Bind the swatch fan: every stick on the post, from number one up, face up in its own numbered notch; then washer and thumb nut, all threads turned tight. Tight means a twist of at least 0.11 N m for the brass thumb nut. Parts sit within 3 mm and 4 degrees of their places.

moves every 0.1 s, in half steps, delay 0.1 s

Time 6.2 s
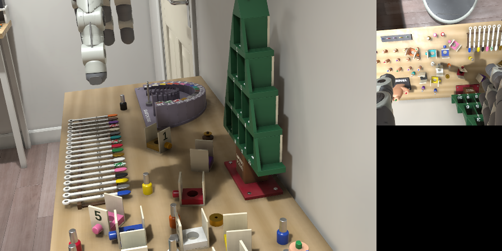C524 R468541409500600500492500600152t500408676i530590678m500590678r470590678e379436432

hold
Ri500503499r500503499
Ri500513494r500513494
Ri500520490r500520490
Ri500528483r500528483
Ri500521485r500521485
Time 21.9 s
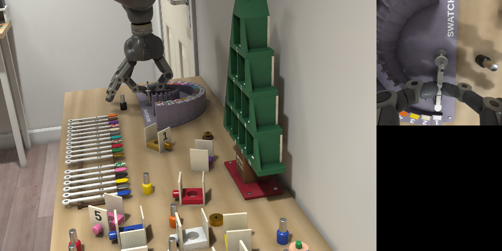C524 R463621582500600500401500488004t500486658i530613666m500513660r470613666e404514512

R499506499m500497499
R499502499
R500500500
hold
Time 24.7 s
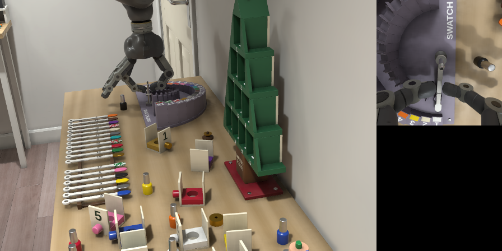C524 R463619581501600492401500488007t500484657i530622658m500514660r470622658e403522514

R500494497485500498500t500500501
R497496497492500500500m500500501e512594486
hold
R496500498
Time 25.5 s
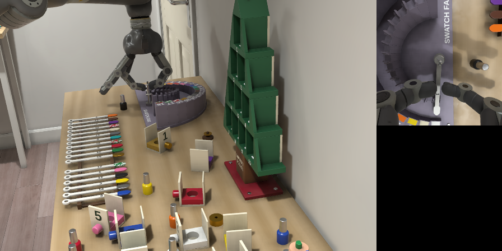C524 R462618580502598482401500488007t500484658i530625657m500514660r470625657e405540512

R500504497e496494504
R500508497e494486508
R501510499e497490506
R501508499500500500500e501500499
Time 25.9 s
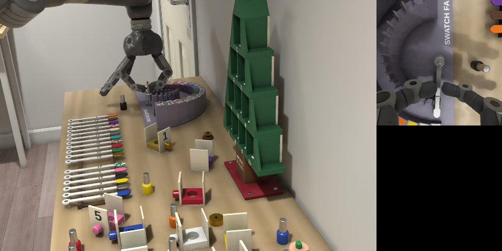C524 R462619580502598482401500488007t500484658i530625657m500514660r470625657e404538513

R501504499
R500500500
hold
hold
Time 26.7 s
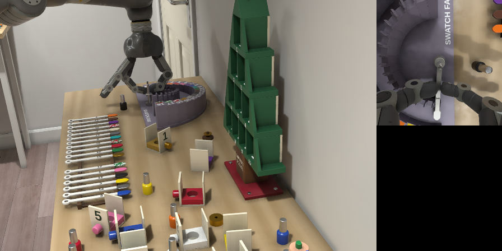C524 R462620580502598482401500488001t500486659i530625657m500511661r470625657e405538512

Rt500501498i500497502m500497497r500497502
Ri500495504r500495504
Rt500503498i500495504m500496498r500495504
Ri500498501r500498501
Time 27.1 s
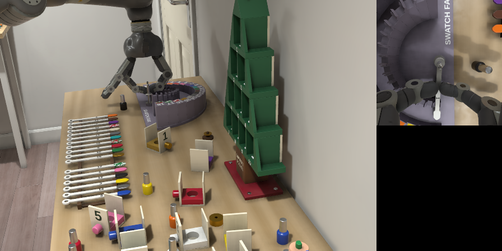C524 R462620580502598482401500488001t500486658i530618663m500510660r470618663e405538512

hold
hold
R507498499506500500500i500504497r500504497e498448507
R506496500511500500500
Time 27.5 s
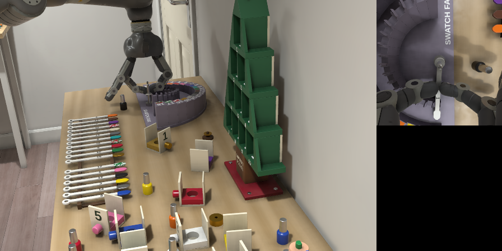C524 R463621580502598482401500488001t500486658i530612667m500510660r470612667e404534513

R499494499511500500500
R497496497513500502500t500501500
R499494499515500502500e506430489
R499490499521500502500t500502499
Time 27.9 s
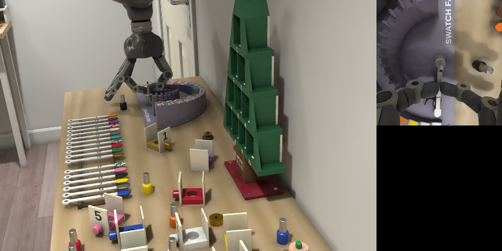C524 R463620580501600490401500488001t500487658i530615665m500511661r470615665e403519514

R500490497524500502500
R500492497518500502500
R499504499
R499508501
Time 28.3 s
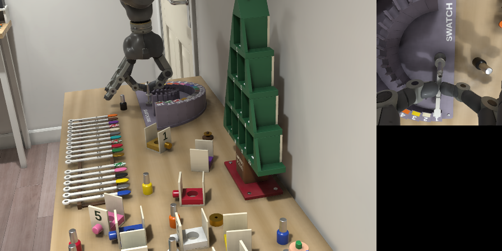C524 R462618580500600506401500488001t500487658i530615665m500511661r470615665e405505509

R500508500
R500506500
R500508500
R500510500
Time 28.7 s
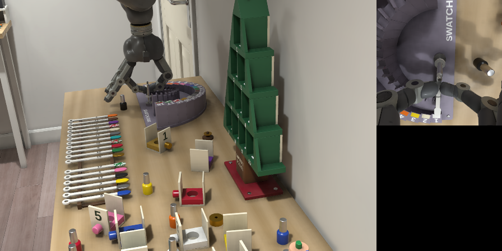C524 R462620580499600506401500488001t500487658i530615665m500511661r470615665e406506509

R500508500
R500508500
R500508500
R500508500
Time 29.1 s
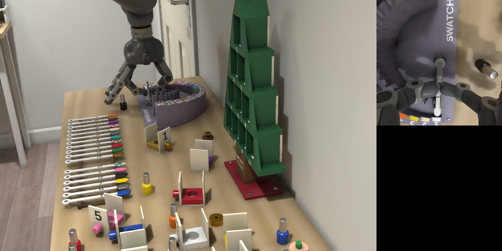C524 R462622580499600506401500488001t500487658i530615665m500510661r470615665e406508509

R501506501m500497499
R499506501
R499506501
hold
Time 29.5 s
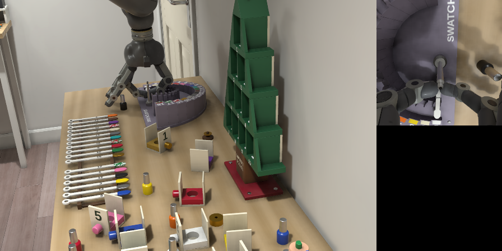C524 R462624580499600506401500488001t500487658i530615665m500510661r470615665e406509509

R500504500
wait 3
Rt500501499i500501499m500498499r500501499
Rt500500501i500501500m500499500r500501500
Rt500498500m500502500
Rt500497500i500501499m500503500r500501499
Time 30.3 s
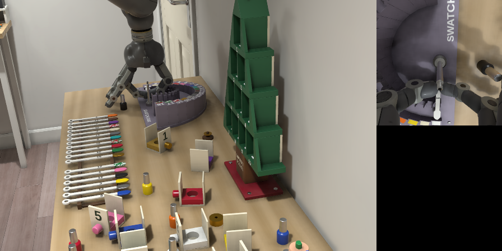C524 R462624580499600506401500488001t500486658i530614666m500510661r470614666e406509509

Rm500503500
Rt500498500i500499501m500502500r500499501
Ri500504497m500502500r500504497
Ri500506495r500506495
R500498500i500507494r500507494
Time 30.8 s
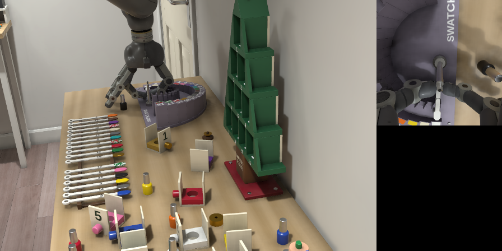C524 R462624580499600506401500488007t500483658i530617664m500514661r470617664e406509509

R500494500i500506495r500506495
R500488500i500504496r500504496
R500484497
R500486497i500501499r500501499
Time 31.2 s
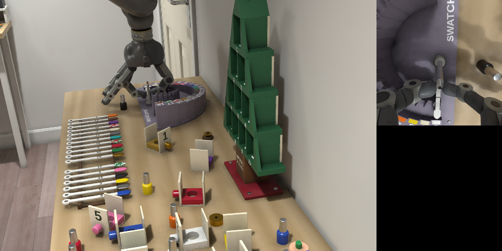C524 R462623580499600506401500488008t500483658i530623659m500515661r470623659e406507509

R500492500i500505496r500505496
Ri500505496r500505496
hold
hold
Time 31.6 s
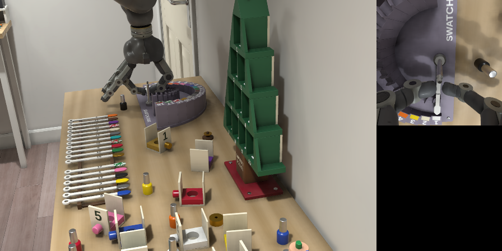C524 R462621580499600506401500488008t500483658i530625657m500515661r470624657e406507509

R500502500497500500500
R500504500
hold
R501500501
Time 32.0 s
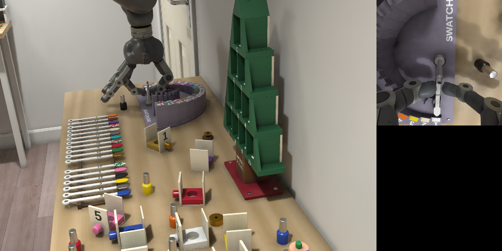C524 R462622580499600505401500488008t500483658i530623658m500515661r470623658e406508509

hold
hold
hold
hold
R500504500
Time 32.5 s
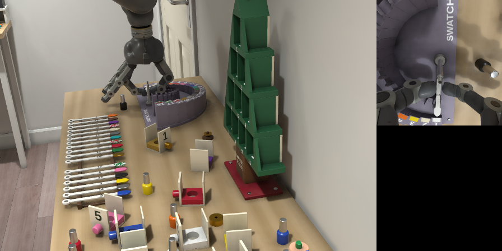C524 R462622580499600505401500488008t500483658i530623658m500515661r470623658e406508509

R500510500
R500512500
R500508500
R500504500
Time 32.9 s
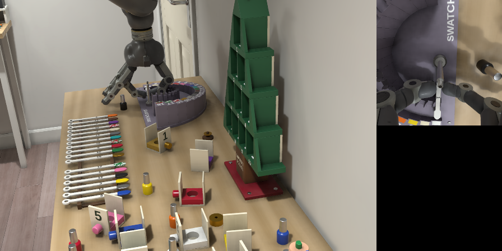C524 R462624580499600505401500488008t500483658i530623658m500515661r470623658e406510510

hold
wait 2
Rt500505500i500501499m500494500
hold
Rm500494499
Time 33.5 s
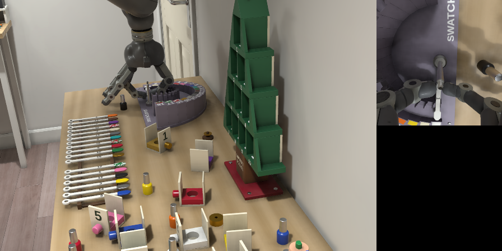C524 R462624580499600505401500488006t500484658i530623658m500514661r470623658e406510510

Rt500500499m500498498r500501499
Rt500501498i500499500m500497497r500499501
Ri500497502m500497498r500497503
Rt500502499i500497502r500496503
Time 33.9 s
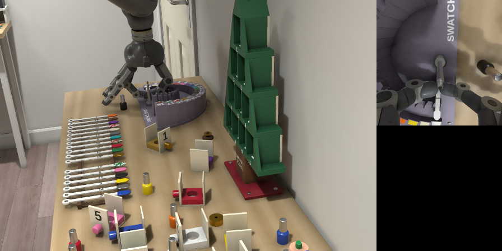C524 R462624580499600505401500488001t500486658i530622660m500510660r470623659e406510510

Ri500499500r500496503
Rr500496503
Ri500503497r500494504
hold
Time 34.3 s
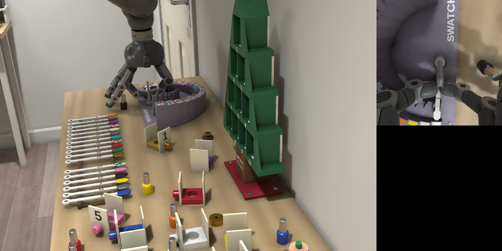C524 R462624580499600505401500488001t500486658i530612667m500510660r470617663e406510510

Rr500495504
hold
hold
Ri500505496r500499500
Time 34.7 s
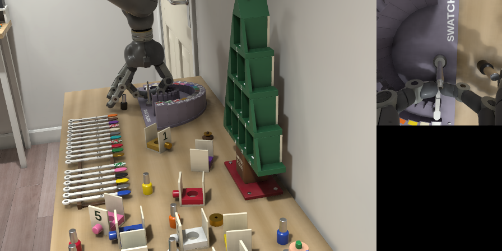C524 R462624580499600505401500488001t500486658i530611668m500510660r470612667e406510510

Rr500501499
hold
R499500499503500500500r500499500
hold
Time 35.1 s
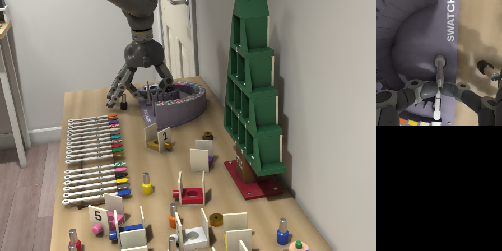C524 R462624580499600506401500488001t500486658i530612668m500510660r470612667e406509509

R500502500500500500500
hold
hold
hold
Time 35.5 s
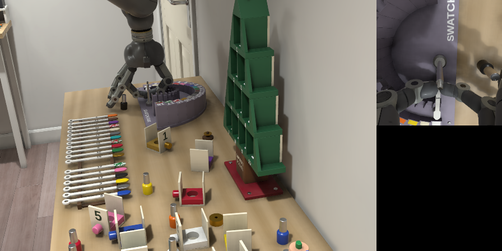C524 R462624580499600506401500488001t500486658i530612668m500510660r470610668e406509509

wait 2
Rt500501499i500503498m500498499
Rt500501500i500501500m500499500
Rt500498500m500502500
Rt500497500m500503500
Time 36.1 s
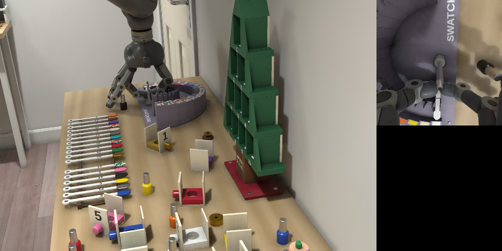C524 R462624580499600506401500488001t500486658i530612668m500510660r470610668e406509509

hold
hold
R501496499t500499500i500506496m500501500r500507495
R501492499t500501500i500509493m500501500r500510493
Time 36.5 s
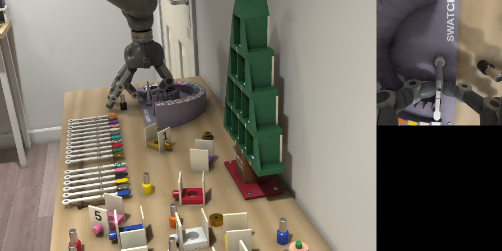C524 R462624580499600506401500488006t500483658i530612667m500513660r470610668e406509509

R500488500i500510492r500510493
R500484500i500507494r500507495
R500486500i500504496r500505496
Ri500502498
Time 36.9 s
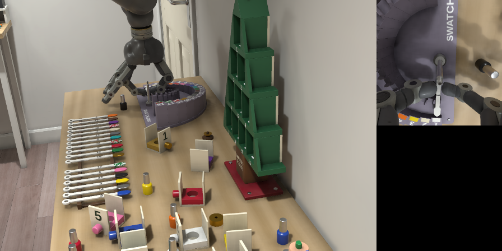C524 R462622580499600506401500488006t500484658i530622659m500514660r470622659e406508509

Ri500502498r500502498
hold
Rt500499500r500501499
Rt500501500m500499500
hold
R500500500500502500500t500501500
hold
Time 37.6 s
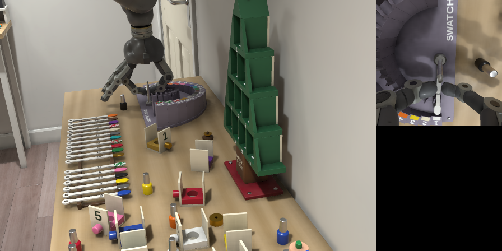C524 R462621580499600506401500488005t500485658i530625657m500513660r470624657e406507509

R500488497
R500468497
R499444496
R499424493500502500500
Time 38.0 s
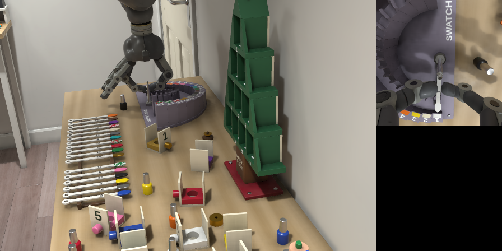C524 R463618580500600506401500489005t500485658i530625657m500513660r470624657e406505508

R493430484499510501500
R483458467499524501500
R468486448500540503500e469432488
R456498429500552503500
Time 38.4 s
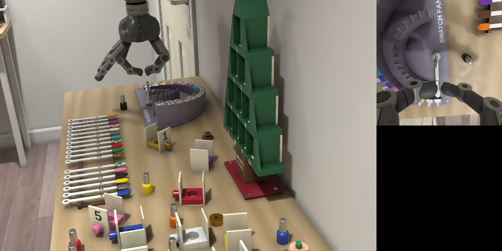C524 R460605574500600506400500502005t500485658i530625657m500513660r470624657e401487505

R449502416498562504500
R443504403500572506500
R439506396498578507500
R434504392497582506500e446440480
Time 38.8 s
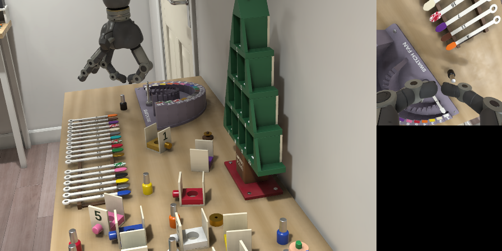C524 R448605555500600507414496551005t500485658i530625657m500513660r470624657e391470499

R434508394497580506500e447448484
R437518400497576506500e461462484
R446534410497568506500e478480491
R458564435498550504500e503510509
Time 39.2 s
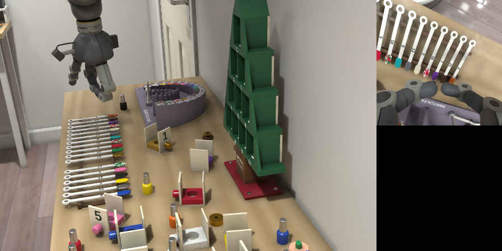C524 R434608532500600506459494591005t500485658i530625657m500513660r470624657e383461495

R472582461498532504500e523534522
R486572483499516501500
R496548496
R497522500500500500500
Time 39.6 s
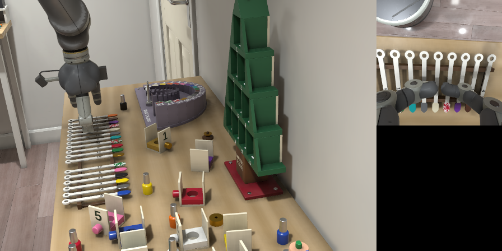C524 R429624524500600505480495598005t500485658i530625657m500513660r470624657e387468499

hold
Rt500498502
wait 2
Rt500497503
Rm500501500
Rt500496503
Rt500496504
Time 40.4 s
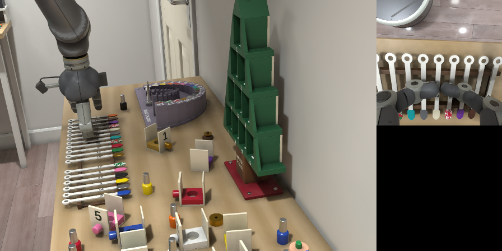C524 R429625524500600505480495598003t500486656i530625657m500513660r470624657e388469499

R500500500497498500500
R500494497492500500500t500496504
hold
R501502499t500498501
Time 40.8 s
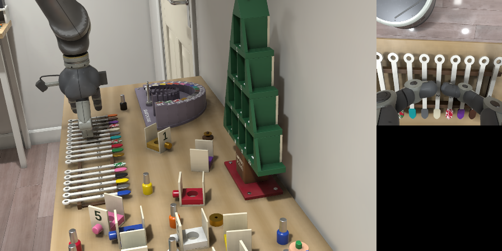C524 R428624524500600502481498598007t500484659i530625657m500513660r470624657e385469501

R501504499t500500499
hold
hold
hold
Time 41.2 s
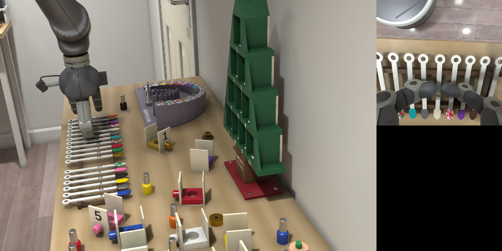C524 R429624524500600502480498598006t500484658i530625657m500513660r470624657e385470502

hold
Rt500501500m500499500
Rt500505500m500495500
hold
Rt500505500m500495500
Rt500500499i500499501m500499499
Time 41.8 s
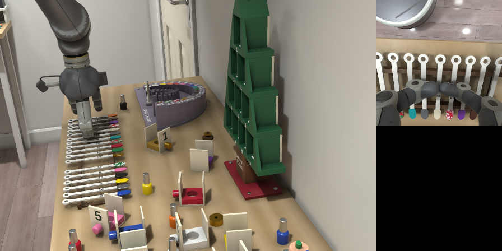C524 R429624524500600502480498598001t500487659i530625657m500511661r470624657e385470502

Ri500497502r500498502
Ri500496503r500497503
R500496500i500497503r500496503
R500488500i500498502r500497503
